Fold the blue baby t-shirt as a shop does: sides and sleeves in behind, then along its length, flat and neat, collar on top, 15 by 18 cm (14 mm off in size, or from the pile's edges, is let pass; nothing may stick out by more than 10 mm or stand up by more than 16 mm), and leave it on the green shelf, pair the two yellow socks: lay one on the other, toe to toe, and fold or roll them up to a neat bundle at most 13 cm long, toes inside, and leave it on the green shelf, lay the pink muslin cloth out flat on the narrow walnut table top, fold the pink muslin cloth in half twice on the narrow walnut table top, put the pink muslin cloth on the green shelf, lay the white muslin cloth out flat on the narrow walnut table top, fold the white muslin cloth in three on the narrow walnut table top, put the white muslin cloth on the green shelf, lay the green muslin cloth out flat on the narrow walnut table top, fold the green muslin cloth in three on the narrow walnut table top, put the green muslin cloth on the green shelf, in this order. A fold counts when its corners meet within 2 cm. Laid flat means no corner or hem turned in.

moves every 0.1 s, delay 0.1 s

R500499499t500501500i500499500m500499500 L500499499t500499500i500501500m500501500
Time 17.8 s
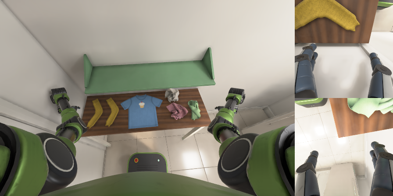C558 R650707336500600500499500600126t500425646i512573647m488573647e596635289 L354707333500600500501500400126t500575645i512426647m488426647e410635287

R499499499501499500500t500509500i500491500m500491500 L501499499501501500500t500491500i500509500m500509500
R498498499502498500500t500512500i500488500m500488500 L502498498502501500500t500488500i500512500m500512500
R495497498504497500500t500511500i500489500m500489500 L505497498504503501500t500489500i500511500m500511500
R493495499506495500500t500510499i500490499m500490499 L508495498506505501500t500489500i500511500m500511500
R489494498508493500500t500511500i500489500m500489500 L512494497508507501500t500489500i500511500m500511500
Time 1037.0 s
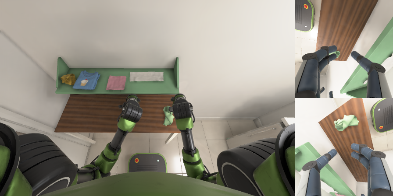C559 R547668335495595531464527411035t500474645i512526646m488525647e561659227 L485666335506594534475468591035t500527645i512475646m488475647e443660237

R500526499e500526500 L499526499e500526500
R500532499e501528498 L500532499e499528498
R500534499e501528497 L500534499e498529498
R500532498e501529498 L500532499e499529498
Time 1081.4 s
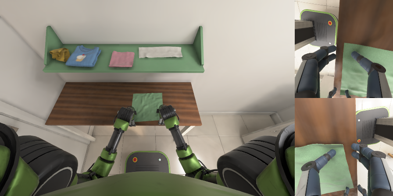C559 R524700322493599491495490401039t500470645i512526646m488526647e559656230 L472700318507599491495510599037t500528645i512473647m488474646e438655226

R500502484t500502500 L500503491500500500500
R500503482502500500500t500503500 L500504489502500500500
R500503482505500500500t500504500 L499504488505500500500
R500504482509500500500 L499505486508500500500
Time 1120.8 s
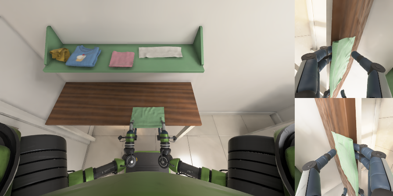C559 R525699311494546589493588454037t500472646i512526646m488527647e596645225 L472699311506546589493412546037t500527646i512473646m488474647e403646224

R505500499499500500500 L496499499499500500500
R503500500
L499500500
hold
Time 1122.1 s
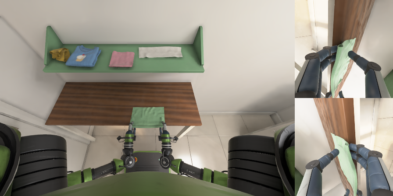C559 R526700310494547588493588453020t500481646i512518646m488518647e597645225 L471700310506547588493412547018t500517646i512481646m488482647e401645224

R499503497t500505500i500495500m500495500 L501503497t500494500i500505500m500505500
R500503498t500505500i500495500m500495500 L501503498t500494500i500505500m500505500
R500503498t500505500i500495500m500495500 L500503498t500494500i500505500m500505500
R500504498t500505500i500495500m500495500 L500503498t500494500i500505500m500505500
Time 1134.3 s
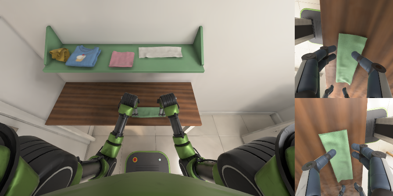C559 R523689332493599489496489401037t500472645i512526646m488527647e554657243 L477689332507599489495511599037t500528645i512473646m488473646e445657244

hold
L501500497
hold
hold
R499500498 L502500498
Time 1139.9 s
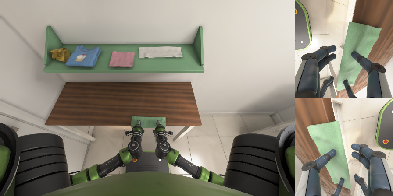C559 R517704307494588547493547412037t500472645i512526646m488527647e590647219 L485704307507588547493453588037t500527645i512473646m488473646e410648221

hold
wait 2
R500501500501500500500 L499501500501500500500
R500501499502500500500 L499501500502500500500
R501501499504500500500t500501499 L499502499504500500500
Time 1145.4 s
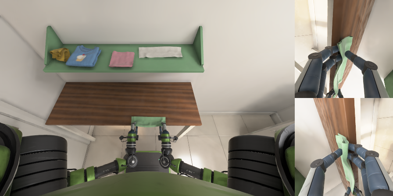C559 R526699311494547588493588453003t500490645i512516648m488506647e597645225 L475699311505547588493412548005t500510646i512483648m488494647e403646227

Rt500505500i500490498m500494499 Lt500494500i500510498m500506500
Rt500505500 Lt500494500
Rt500506500i500490498m500495499 Lt500494499i500510498m500505499
Rt500502499i500489498m500497499 Lt500493499i500511498
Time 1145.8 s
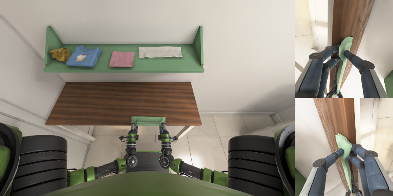C559 R526699311494547588493588453001t500493647i512515649m488506648e597645226 L475699311505547588493412548001t500507647i512483649m488495649e403646227

Lt500497499m500504498
Ri500488497
Ri500487497 Lt500498498i500512497
Li500513497
Ri500487497
Ri500486496
Ri500490496m500496498 Li500514497
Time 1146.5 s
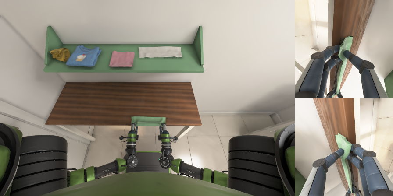C559 R526699311494547588493588452001t500492646i512515650m488505648e597645226 L475699311505548588493413548001t500507647i512484650m488495648e403646227

Rt500510495i500483493m500490495
Rt500518490i500477489m500483491
Rt500524486i500472487m500479489 Li500515496
Lt500489495i500517493m500510495
Rt500522487i500481490 Lt500481490i500524489m500517492
Lt500475485i500529486m500522488
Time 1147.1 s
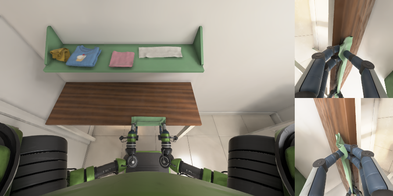C559 R526699311494547588493588453000t500494645i512506647m488505648e596645225 L475699310505548588493413548000t500506646i512485650m488495648e403646227

hold
L500499504
R500502500 L500500504t500480487
R500503499 L500503500t500479487i500523489
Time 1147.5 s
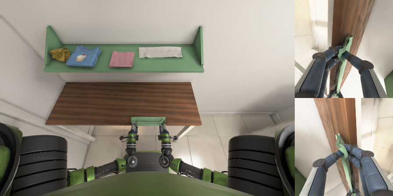C559 R526699311494547588493588453000t500494645i512506647m488505648e596645225 L475699311505547588493412548000t500503645i512491648m488494648e404646227

R500503497 L500503497
R500503497 L500503497
R499503497 L500503497
R499503498 L500504498
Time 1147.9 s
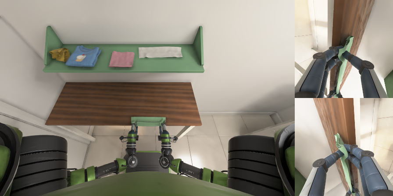C559 R526700310494547588493588453000t500494645i512506647m488505648e596645226 L475700310505547588493412547000t500504645i512491648m488494648e403647227

R499503498 L500504498
R500503498 L500504498
R500503498 L500505498
R500503498 L500505498
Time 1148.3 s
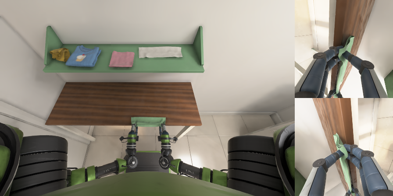C559 R526701310494547588493588453000t500494645i512506647m488505648e596645227 L476701310505547588493412547000t500504645i512492648m488494648e403647228

R500503498 L500506498
R500503498
L500503499
R500502499 L500502499
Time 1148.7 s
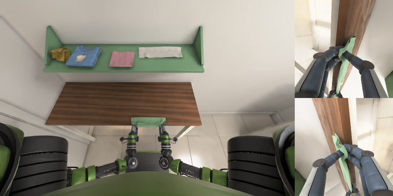C559 R526702309494547588493588453000t500494645i512506647m488505648e596646228 L476702309506547588493412547000t500504645i512492648m488495648e404647229

hold
hold
hold
hold
R500498499 L500498499
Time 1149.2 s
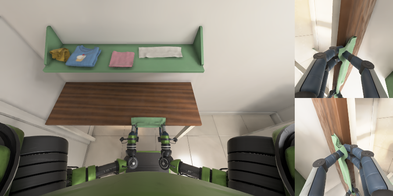C559 R526703309494547588493588453000t500494645i512506647m488505648e596646228 L476702309506547588493412547000t500504645i512492648m488495648e404647229

R499495498499500500500 L500496499
R499492498498500500500 L500492498499500500500
R499488498497500500500 L501488498497500500500
R500483500495500500500 L501483500495501500500
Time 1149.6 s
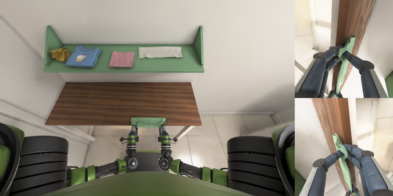C559 R525701308494548587493587452000t500494645i512506647m488505648e598645228 L476701308505548588493413548000t500504645i512492648m488495648e402646229

R500480503493500500500 L501480503493501500500
R500476507491500500500 L500476506491500500500
R500474509490499500500 L499474509490500500500
R500472511490499500500 L500472511490500500500
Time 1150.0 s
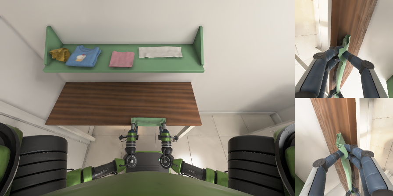C559 R525694310494556583493582444000t500494645i512506647m488505648e600643223 L476694310506556583493417556000t500504645i512492648m488495648e400644224

R500472512491499500500 L500472512491501500500
R500472513492499500500 L500473513492501500500
R500473514493500500500 L500473514492501500500
R500473516493500500500 L500474516492500500500
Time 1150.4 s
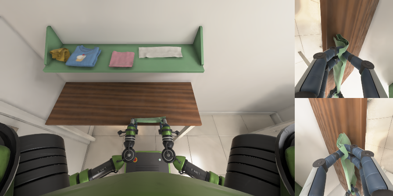C559 R525686314494564577494576436000t500494645i512506647m488505648e597642214 L476686314506564577494424564000t500504645i512492648m488495648e402643216

R500474517493500500500 L500473516492500500500
R500474517493499500500 L500474517493500500500
R500474517494499500500 L500474517494501500500
R501474516495499500500 L500474517495501500500
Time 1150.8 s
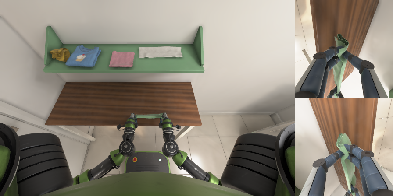C559 R525678319494570571494571430000t500494645i512506647m488505648e590643209 L476678319506570571494429570000t500504645i512492648m488495648e408644211

R501474517496500500500 L500474517496501500500
R500475517496500500500 L500475517497500500500
R500476517496500500500 L500476517497500500500
R500477517 L500478517497500500500
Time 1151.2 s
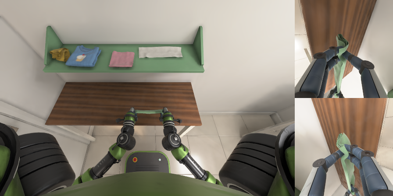C559 R525670324494573568494567426000t500494645i512506647m488505648e583645208 L476670324506573568494432574000t500504645i512492648m488495648e415647210

R500479515497500500500 L500479516497500500500
R500482513497500500500 L500482513497500500500
R500485511 L501485511
R500489508 L500489508498500500500
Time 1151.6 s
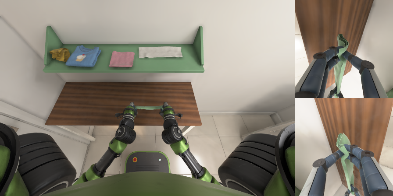C559 R525664329494576565494565424000t500494645i512506647m488505648e577648210 L476664329506576565494435576000t500504645i512492648m488495648e421649212

R500492506499500500500 L500492506
hold
hold
hold
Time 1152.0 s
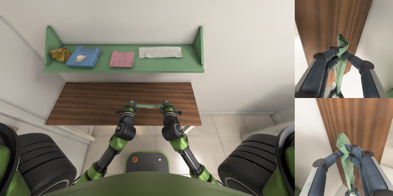C559 R525662330494576565494564424000t500494645i512506647m488505648e575649211 L476662330506576564494436576000t500504645i512492648m488495648e423650214

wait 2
B500498500
B500489500
B500475500
B500462500
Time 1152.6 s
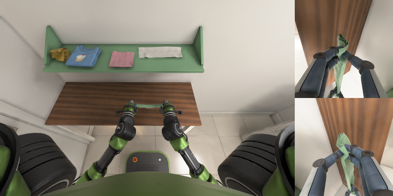C559 R528662331494576565495564424000t500494645i512506647m488505648e580649211 L479663330507576564493436576000t500504645i512492648m488495648e427650214

B500459500
B500466500
B500482500
hold
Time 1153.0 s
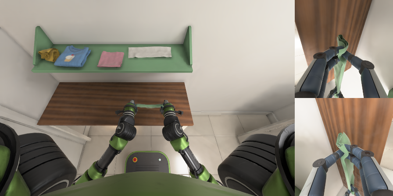C558 R529660336494576565493564424000t500494645i512506647m488505648e577646217 L480659337506576564495436576000t500504645i512492648m488495648e424647220

hold
hold
L502499500
hold
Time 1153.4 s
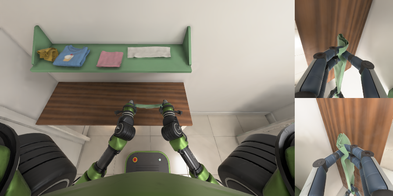C558 R527661334495576565494564424000t500494645i512506647m488505648e577648214 L477662334507576564494436577000t500504645i512492648m488495648e424649218

hold
hold
hold
hold
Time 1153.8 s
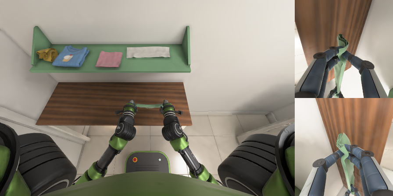C558 R527661333494576565493564424000t500494645i512506647m488505648e575648214 L477661334507576564495436577000t500504645i512492648m488495648e423649218

hold
hold
hold
hold
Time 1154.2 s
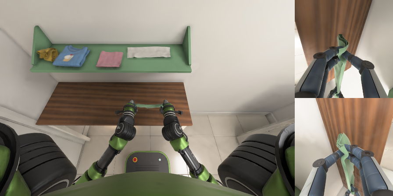C558 R528661333494576565493564424000t500494645i512506647m488505648e576648214 L478661334507576564495436577000t500504645i512492648m488495648e424649218

R500496500e500497500 L500496500e500497500
R500491500e500491500 L500491500e500491500
R500484499e500484500 L500484500e500484500
R500478499e500478500 L500478499e500478500
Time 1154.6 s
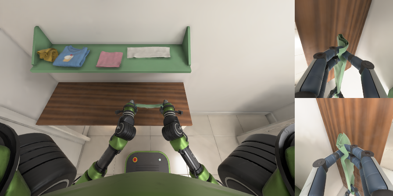C559 R527660334494576565493564424000t500494645i512506647m488505648e576646214 L478660334507576564495436576000t500504645i512492648m488495648e424647218

R500472499e500475500 L500472499e500475500
R500466499e499474501 L500466499e501473501
R500467500e499473501 L500467499e501473501
R500469500e499472501 L500469500e501472501
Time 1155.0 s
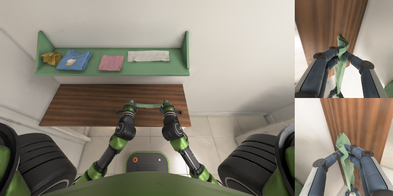C558 R524659334495576565493564424000t500494645i512506647m488505648e572646215 L474659335507576564495436577000t500504645i512492648m488495648e420647219

R500471500e500472500 L500471500e500471500
R500471499e500471500 L500471500e500471500
R500471499e500471500 L500470499e500471500
R500470499e500471500 L500470499e500471500
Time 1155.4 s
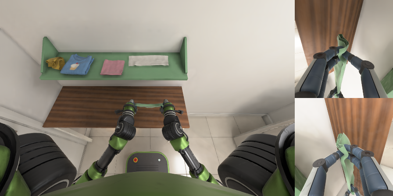C558 R526658333495576565493564424000t500494645i512506647m488505648e574645213 L476658333507576564495436577000t500504645i512492648m488495648e422646217

R500471500e500471500 L500471499e500471500
R500471500e500471500 L500471500e500471500
R500471500e500471500 L500471500e500471500
R500470499e500471500 L500471500e500471500
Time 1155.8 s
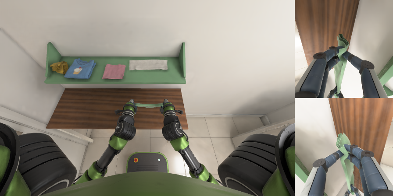C558 R529657333494576565494564424000t500494645i512506647m488505648e578646214 L480658333507576564494436577000t500504645i512492648m488495648e426647217

R500470499e500471500 L500471499e500471500
R500471499e500471500 L500471499e500471500
R500472499e500471500 L500472499e500471499
R500472500e500471500 L500472499e500471500
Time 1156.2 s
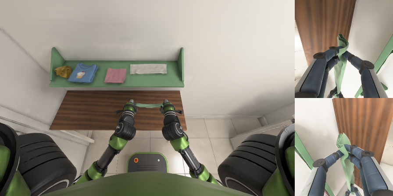C558 R526657336494576564494564424000t500494645i512506647m488505648e575645217 L476657336507576564494436577000t500504645i512492648m488495648e423646220

R500472500e500471500 L500471500e500471500
R500471500e500471500 L500470500e500471500
R500471499e500471500 L500471500e500471500
R500474499e501471499 L500474499e499471499
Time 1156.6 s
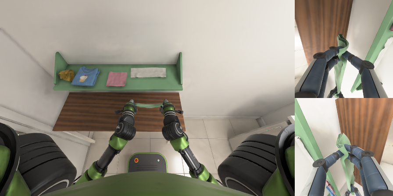C558 R529657335495576565493564424000t500494645i512506647m488505648e576644215 L479657336508576564495436577000t500504645i512492648m488495648e424645220

R500478499e501472498 L500479499e499472498
R500485499e501479499 L500485499e499479498
hold
hold
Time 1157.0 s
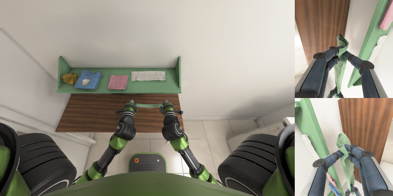C558 R528659334494576565493564424000t500494645i512506647m488505648e577646214 L479659335507576564495436576000t500504645i512492648m488495648e425647218

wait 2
R500499500
hold
R500497500 L500497500
R500494500499500500500 L500494500499500500500
R500489501498501500500 L500489501498499500500
